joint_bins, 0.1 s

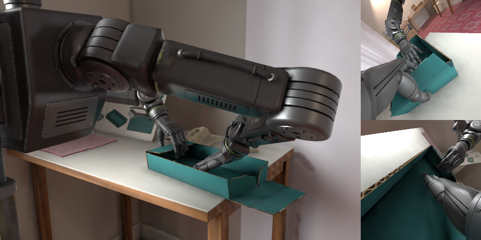R joints 51 71 -79 112 -85 37 130, 420 -224 727, 11 2 -99, 26 96 5, 24, tips 46 87 62, 22 120 81, 4 129 86, -15 122 82, -33 103 71. L joints 73 24 -90 88 106 -52 -52, 462 -43 778, -1 -8 -100, 23 97 -8, 47, tips 12 -10 104, 18 -75 106, 3 -65 104, -10 -70 102, -21 -80 90. Torso joints 619. Base. Camera -332 -597 1082, 82 53 -20, 54 -84 -1

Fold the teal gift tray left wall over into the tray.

128 128 128 128 128 128 128 30 128 128 128 128 128 128 128 128 128 128 128 128 128 128 128 130 126 126 128 125 127 131 140 128 128 128 128 128 128 128 128 128 128 128 128 128 128 128 128 128 128 128
